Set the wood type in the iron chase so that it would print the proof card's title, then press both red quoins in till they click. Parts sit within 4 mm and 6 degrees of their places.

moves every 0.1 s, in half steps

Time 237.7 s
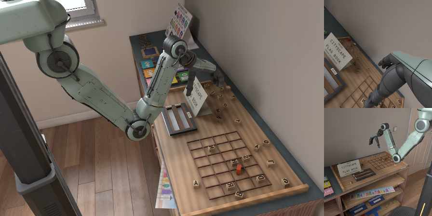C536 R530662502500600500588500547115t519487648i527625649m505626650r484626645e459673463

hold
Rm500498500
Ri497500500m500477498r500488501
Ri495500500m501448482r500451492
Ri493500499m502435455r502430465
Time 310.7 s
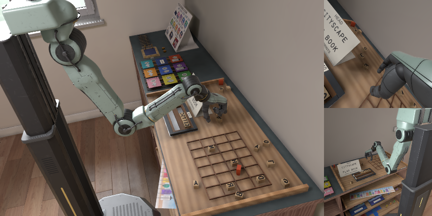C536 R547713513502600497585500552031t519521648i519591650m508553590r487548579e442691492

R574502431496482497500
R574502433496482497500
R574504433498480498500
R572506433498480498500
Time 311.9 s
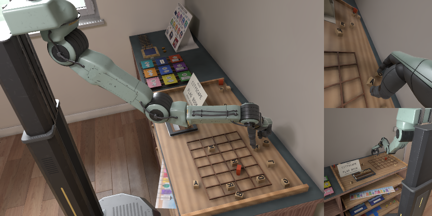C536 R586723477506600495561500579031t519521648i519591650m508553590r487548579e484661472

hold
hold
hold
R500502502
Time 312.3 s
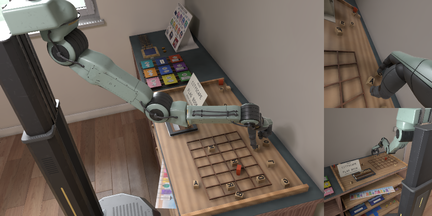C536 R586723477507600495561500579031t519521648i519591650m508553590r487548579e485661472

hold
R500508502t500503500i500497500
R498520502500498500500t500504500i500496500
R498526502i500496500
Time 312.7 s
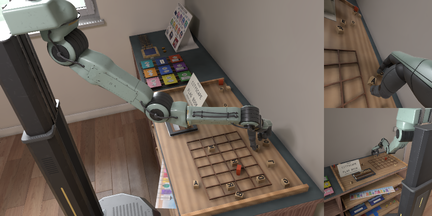C536 R586726477507600495560500580027t519524648i520588650m508553590r487548579e485661472

R500528500500498500500t500504500i500496500
R500524500i500496500
R500514500t500503500i500496500
R500506500t500503500i500496500
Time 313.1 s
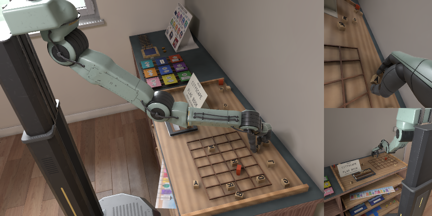C536 R586730477507600495560500580022t519527648i520584650m508553590r487548579e486659472

R500502500t500503500i500496500
Rt500503500i500496500
Rt500503500i500496500
Rt500503500i500496500
Rt500504500i501496500
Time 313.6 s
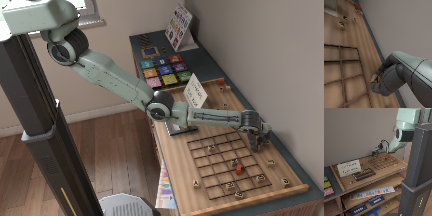C536 R586731477507600495560500580016t520531648i520580650m508553590r487548579e486659472

Ri501496500
Rt500504500i501496500
Rt500501500i500498500
Rt500505499i500494499m500500498r500500498
Rt501510497i501490497m500500496r500500496
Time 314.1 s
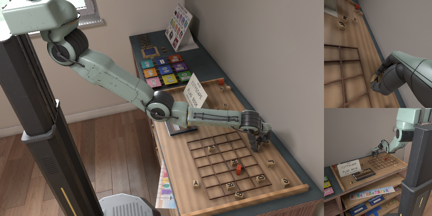C536 R586731477507600495560500580012t519533649i521577650m508553589r487548578e486659472

Ri501490497
Rt501512497i502488496m500500496r500500496
Ri502489497m500500496r500500497
Rm500500496r500500497
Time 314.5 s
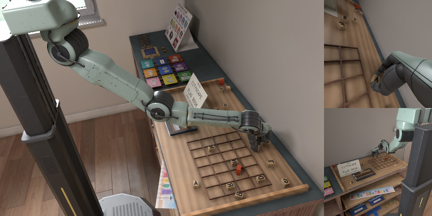C536 R586731477507600495560500580011t520534648i521576650m508553583r487548573e486659472

Rm500500496r500501497
hold
Ri501489497m500500496r500501497
R498490502
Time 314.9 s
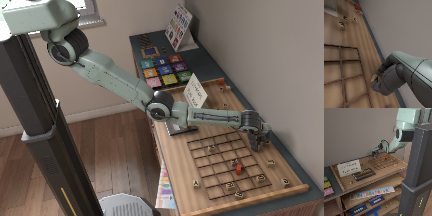C536 R586730477507600495560500580011t520534648i521576650m508553579r487549570e486659472

R495474505500502500500m500500497r500501497
R486466514500504500500m500501497
R473464526500506500500
R468466533500508500500r500502499
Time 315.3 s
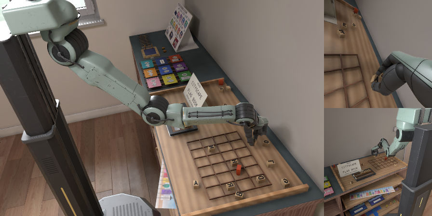C536 R582723481507600495563500578012t520534648i521576650m508554576r487550568e480666474

R466466535500510500500
R456470543500512502500
R447474552500514502500
R439476561500516500500
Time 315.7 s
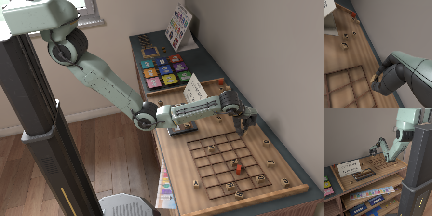C536 R572716491507600494570500571012t519534648i521576650m508554575r487552567e469677480

R430480569500518500500
R422484576500518502500
R422488578502520502500
R422492578502520502500
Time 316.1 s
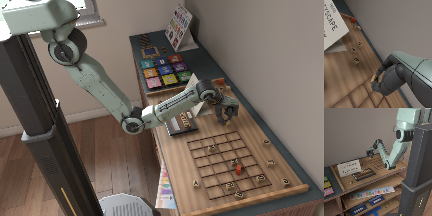C536 R555713508506600493580499560012t519534648i521576650m508554575r487552567e453687489

R422496578500520502500
R422498578500520502500
R420502578500520502500
R420504578500520500500
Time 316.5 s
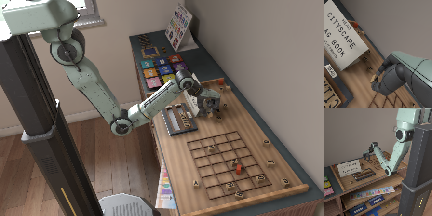C536 R537712525504600492589500546012t519534648i521576650m508554575r487552567e437693495

R422506576502520500500
R422510576502520502500
R422514578500520502500
R424518577500520500500
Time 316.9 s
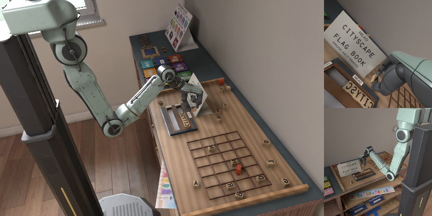C536 R520715542503600491595500531012t519534648i521576650m508554575r487552567e424695497

R424524577502520500500
R432532568502518502500
R452538547500512502500
R471534528500506502500
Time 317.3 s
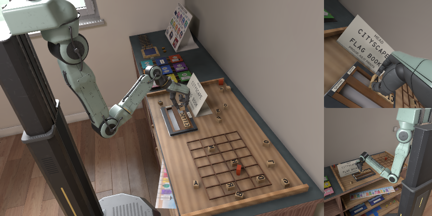C536 R507722555502600491598500520012t519534648i521576650m508554575r487552567e417696497

R488518512
R498504502502500500500
hold
hold
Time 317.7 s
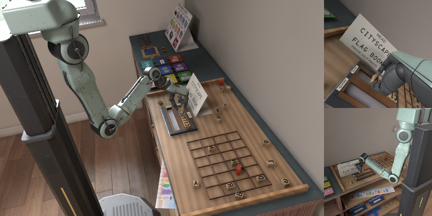C536 R506723556502600491598500519012t519534648i521576650m508554575r487552567e416696497

hold
hold
R502498502
hold
hold
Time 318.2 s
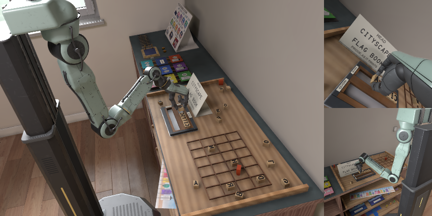C536 R506723556502600492598500519012t519534648i521576650m508554575r487552567e417696497

R502510500500502500500
R502520500
R502522500
R500518500
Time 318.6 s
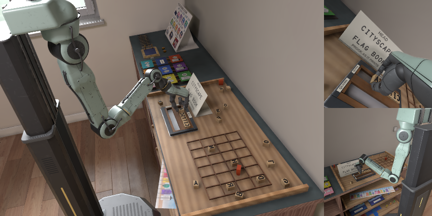C536 R506727556502600491598500518012t519534648i521576650m508554575r487552567e416696497

R501512496
R501510494
R501512494
R501508494
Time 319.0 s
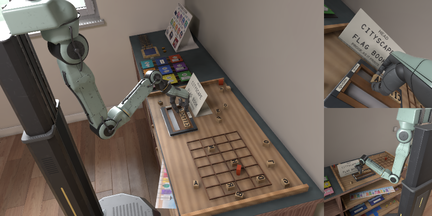C536 R507728556502600492598499519012t519534648i521576650m508554575r487552567e416697496

hold
hold
hold
R500506500t501506499i501494499
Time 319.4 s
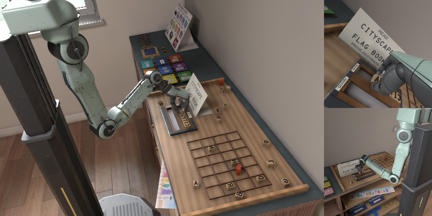C536 R507728555502600492598499518012t519534648i521576650m508554575r487552567e415697496

R500508500t500501500i500499500
Rt500499500i500501500
hold
hold
Ri500501500
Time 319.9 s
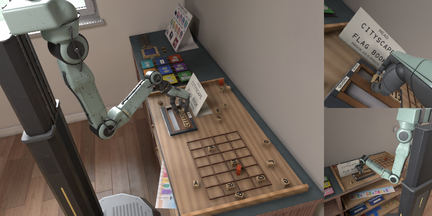C536 R507729555502600492598500518014t519532648i521577650m508554575r487552567e415697496

R500502498
R498500498
R498492500
R500480500
R504462501500502500500
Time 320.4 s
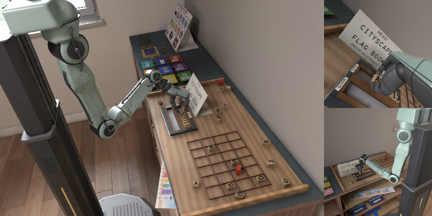C536 R507726555502600492598500518015t519532648i521578650m508554575r487552567e416697496

R506444503
R515422509502504502500
R528408517504508503500
R544410528508512501500
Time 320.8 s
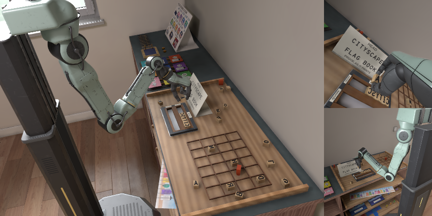C536 R511708558501600494599500514015t519532648i521578650m508554575r487552567e424695503

R559422536510516502500
R570438544510520502500
R579452550512522500500
R585470553514522498500i499500500
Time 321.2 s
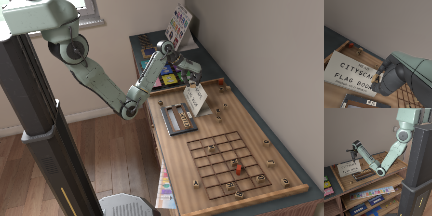C536 R527695569500600503600500498015t519532648i521578650m508554575r487552567e441688516

R586486555514524498500
R586502557514524498500
R586514557515524496500i500499500
R584528556515524494500
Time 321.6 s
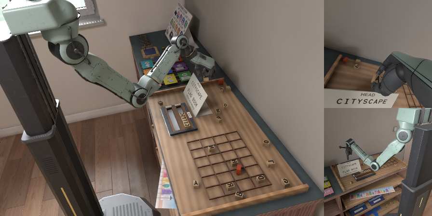C536 R547696582502599513598501480015t519532648i520578650m508554575r487552567e454679526

R578538555515522494500
R568548552513518494500
R561554549511516494500
R550560543509512493500
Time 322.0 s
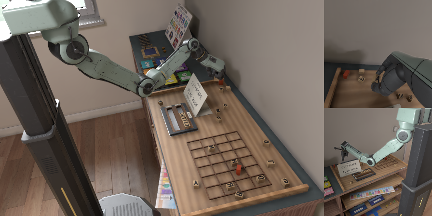C536 R562707593506598521594501467015t519532648i520578650m508554575r487552567e462670533

R537562534507510495500
R529564531505508497500
R522562526505506497500i500499499
R513558518
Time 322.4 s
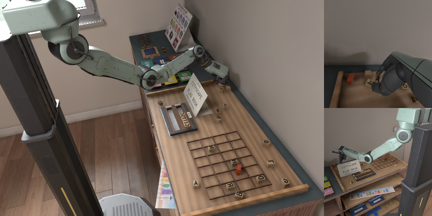C536 R568720600509597524592501462015t519532648i521578650m508554575r487552567e467663538

R505536509
R500514502
hold
R498502500
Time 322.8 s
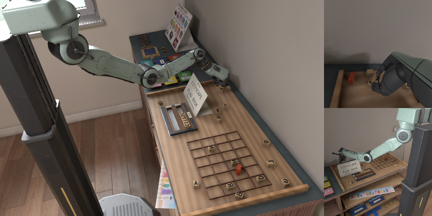C536 R569723600510597524592500462015t519532648i521578649m508554575r487552567e468661539

hold
hold
hold
Ri500499501
R500498500i500501501m500499514r500496512
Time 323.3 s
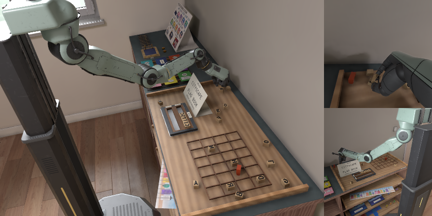C536 R569723600510597524592500462015t519532648i520578650m508554576r487552567e468662539

R500486500t501505499i501497499m500499513r500496511
R498470498t501511498i501491497m500499507r500498506
R491442492498498500500t501513498i501489497m500500496r500501497
R482418487496496501500m500500496r500500496
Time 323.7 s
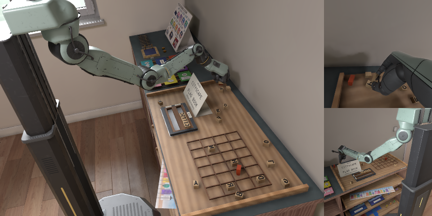C536 R567714599510597523593500463011t520535648i521577650m508552584r487549574e467663538

R471414481496492501500t501510498m500500496r500500497
R462422473493488503500m500500496r500501497
R449436463491486505500r500501497
R440444458489484504500m500500496r500501497
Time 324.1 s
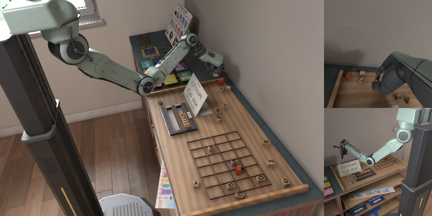C536 R558697593506598519596499471011t520535649i521577650m508552579r487550571e462669535

R431458452489482504500
R424470447487480504500m500501497r500501498
R420484444485480504500
R418496444485478504500
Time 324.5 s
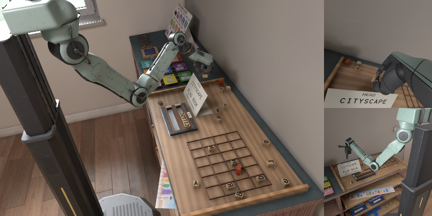C536 R541692581503599511599499486011t520535649i521577650m508553576r487551568e453678528

R418508444485478504500m500501499r500501499
R418520446485478504500
R419530448485480504500
R421540448486480502500
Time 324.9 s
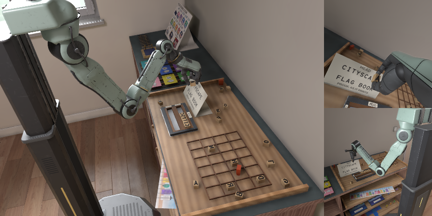C536 R523696568501600501600499502011t520535649i521577650m508554575r487552568e441687518

R427552451488482502500
R435564455489484502500
R445576463490486500500
R454586470492488501500
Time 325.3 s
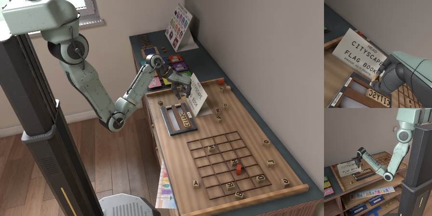C536 R509711559502600493599499514011t520535649i521577650m508554575r487552568e425694505

R469582481494492501500
R484568489498496500500
R493546495500498500500
R498520498
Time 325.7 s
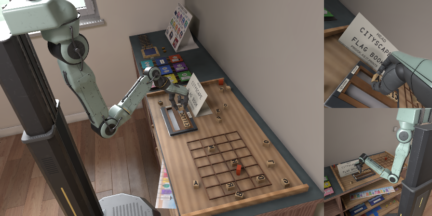C536 R506724556501600491599500517011t520535649i521577650m508554575r487552568e417696497

hold
hold
R500494502
R499488504
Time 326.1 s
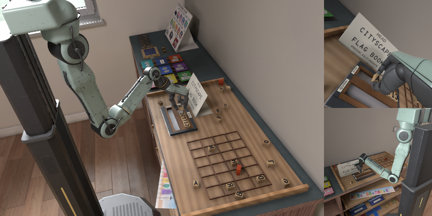C536 R506723557502600491599500517011t520535649i521577650m508554575r487552568e417696497

R493482519
R485478540t500510497
R477484567
R470496586
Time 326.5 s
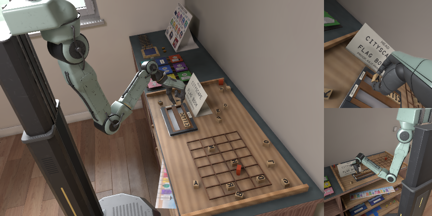C536 R502720568502600491599500517011t519535648i521577650m508554575r487552568e420696502

R467508592
R467516592
R467526588
R470536580
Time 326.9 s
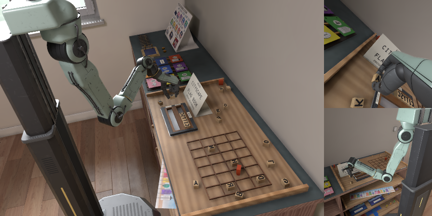C536 R494725588502600491599500516011t519535648i521577650m508554575r487552568e422693512

R478540557
R487538530
R496526512
R500512502
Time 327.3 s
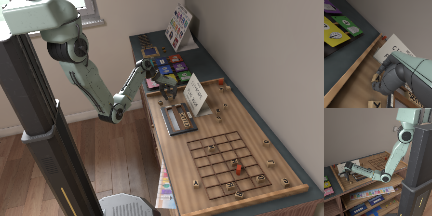C536 R492732594502600491599500517011t519535648i521577650m508554575r487552568e422693516

hold
R500500500502500500500
hold
hold
R500500498t501507498i501492498
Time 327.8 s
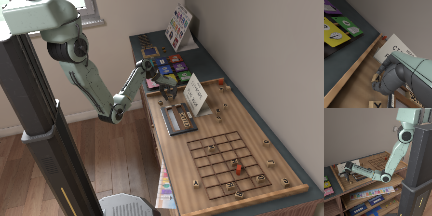C536 R492732594502600492599500517011t519535648i521577650m508554575r487552568e422693515

R500502498t500502499i500497499
Rt500499500i500501500
hold
Ri500501500
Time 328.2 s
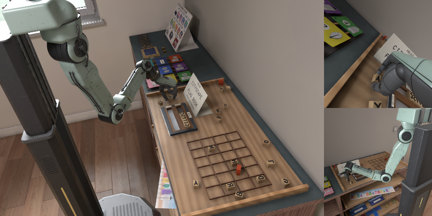C536 R492732594502600492599500517014t519533648i520579650m508554575r487552568e422693515

Rt500499500i500501500
Rt500497500i499503500
R500496500t500492500i499507500m500499504r500499503
R500490500t500490500i499510500m500498508r500497507
R500482500t501491500m500499510r500497508
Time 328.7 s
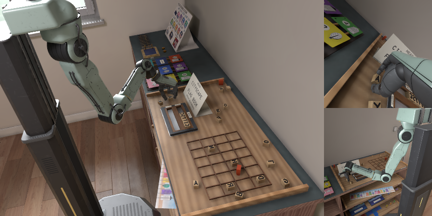C536 R492731594502600492599500517023t519527648i520586650m508553579r487550571e422693515

R500480500i500505500m500499509r500498508
R500480500m499500506
R500480500504500501500r500500503
R502480500508498501500m500500502r500500502
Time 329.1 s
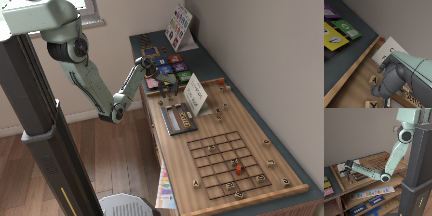C536 R492727594501600493599500517030t519522648i520591650m508552588r487548578e423692516

R502480500510498502500
R502480500510498502500
R502488500508498501500
hold
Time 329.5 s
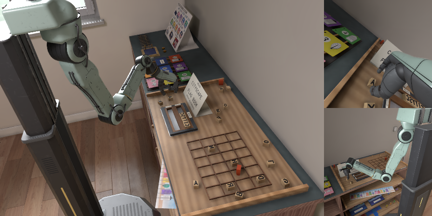C536 R492723595500600500598500518031t519521648i520591650m508552589r487548580e423693514

hold
hold
R500514498500498500500t500503500i500497500
R501526496500496500500t500504500i500495500
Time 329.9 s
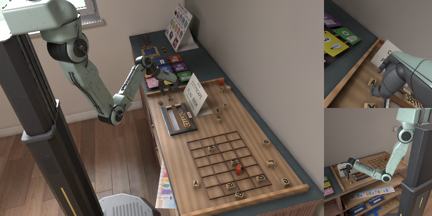C536 R492724595500600500598500519030t519522648i520590650m508552589r487548580e422693513

R501530496
R500526498t500504500i500495500
R500520500i500495500
R500512500t500503500i500495500
